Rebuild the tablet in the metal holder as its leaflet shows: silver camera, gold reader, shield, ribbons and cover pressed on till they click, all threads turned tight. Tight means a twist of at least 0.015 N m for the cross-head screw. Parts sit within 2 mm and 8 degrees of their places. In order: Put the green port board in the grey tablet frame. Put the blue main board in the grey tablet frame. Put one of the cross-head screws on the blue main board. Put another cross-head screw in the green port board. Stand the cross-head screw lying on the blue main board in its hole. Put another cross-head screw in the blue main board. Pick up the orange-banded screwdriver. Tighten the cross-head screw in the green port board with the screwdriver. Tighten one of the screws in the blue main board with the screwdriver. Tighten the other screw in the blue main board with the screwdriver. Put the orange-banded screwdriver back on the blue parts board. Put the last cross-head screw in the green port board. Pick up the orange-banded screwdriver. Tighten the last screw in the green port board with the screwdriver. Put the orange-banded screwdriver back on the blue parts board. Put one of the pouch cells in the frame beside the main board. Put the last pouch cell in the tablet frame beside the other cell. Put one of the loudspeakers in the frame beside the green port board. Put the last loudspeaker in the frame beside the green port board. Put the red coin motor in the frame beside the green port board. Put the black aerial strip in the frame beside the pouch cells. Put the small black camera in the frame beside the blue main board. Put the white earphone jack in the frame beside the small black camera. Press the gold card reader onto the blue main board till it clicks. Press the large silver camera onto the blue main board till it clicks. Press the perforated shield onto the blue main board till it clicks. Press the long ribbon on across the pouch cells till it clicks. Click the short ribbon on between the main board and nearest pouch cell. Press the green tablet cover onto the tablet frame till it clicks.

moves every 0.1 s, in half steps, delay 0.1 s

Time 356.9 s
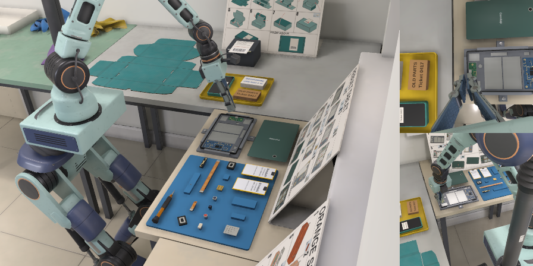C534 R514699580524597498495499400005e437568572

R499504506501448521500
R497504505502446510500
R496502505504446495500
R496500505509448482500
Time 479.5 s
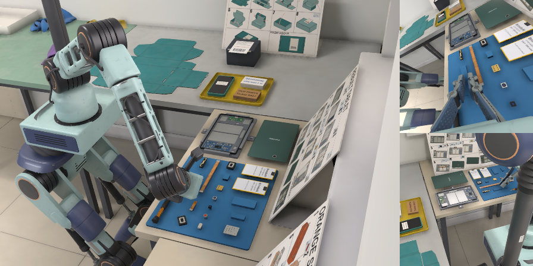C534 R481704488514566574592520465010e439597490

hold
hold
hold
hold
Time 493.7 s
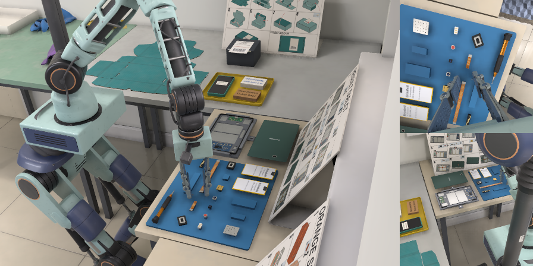C534 R485704480501600498401501489035e458582547

R500508500
R500506500
hold
R502502501
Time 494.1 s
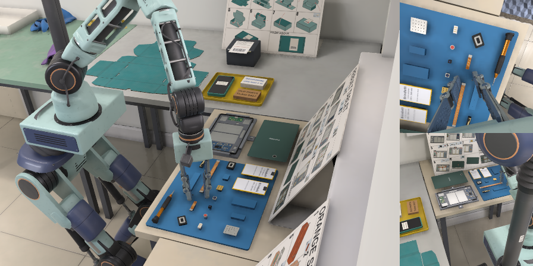C534 R485706480501600498401501489035e458583546

hold
R500500500
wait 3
R502502501
hold
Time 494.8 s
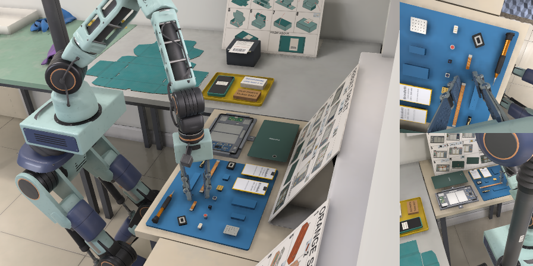C534 R485706480501600498401501489035e458583546

R502502501
R504502502
hold
R504500502
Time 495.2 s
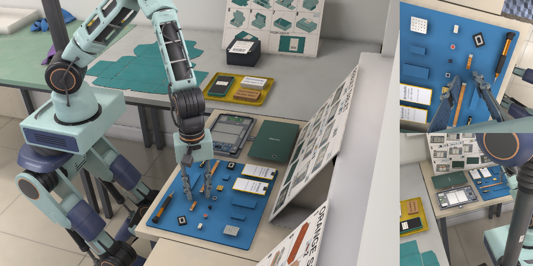C534 R485706480501600498401501489035e458583546

hold
hold
hold
hold
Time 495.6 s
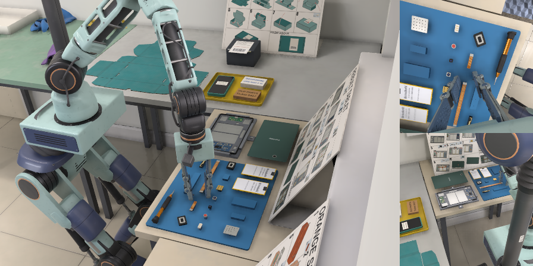C534 R486706480501600498401501489035e458583547

hold
hold
R501502498
R503502499
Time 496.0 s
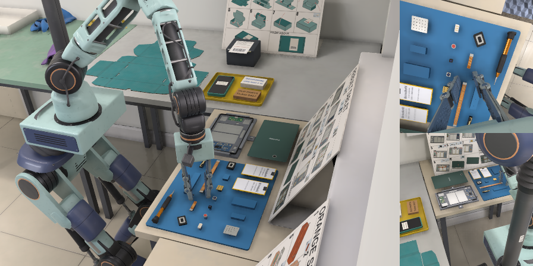C534 R486706480501600498401501489035e458583546

hold
R505500498
hold
R504502500
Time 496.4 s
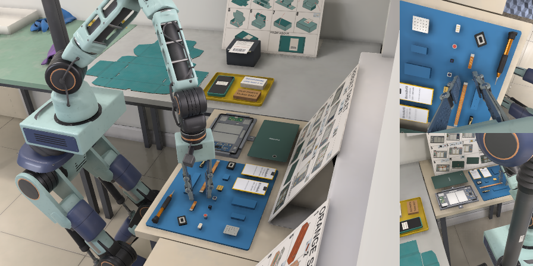C534 R486706480501600498401501489035e459583546

R504500500
hold
R502502501
hold
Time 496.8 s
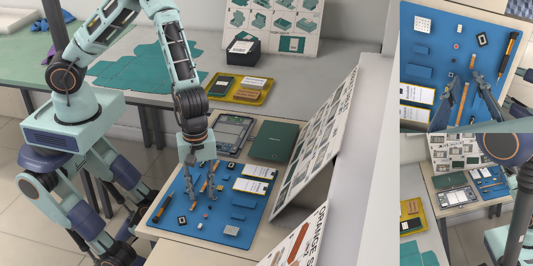C534 R487706480501600498401501489035e459584546

hold
hold
R498500499
R496498500
R494490499
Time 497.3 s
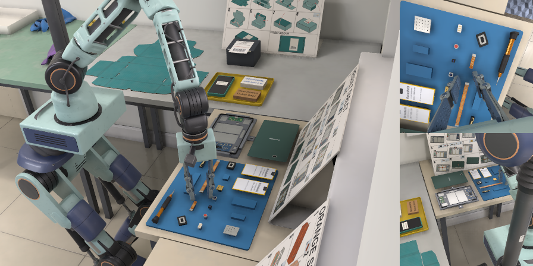C534 R487706480501600498401501489035e459583546

R494482499
R496486500
hold
hold
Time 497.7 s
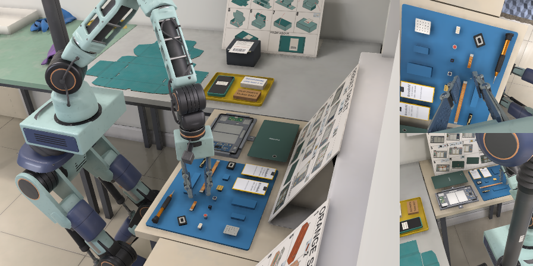C534 R486703480501600498401501489035e457582547

R500494500494488499473
R500486500486474497500e483482525
R498488504478462494500
R498494504475454492500
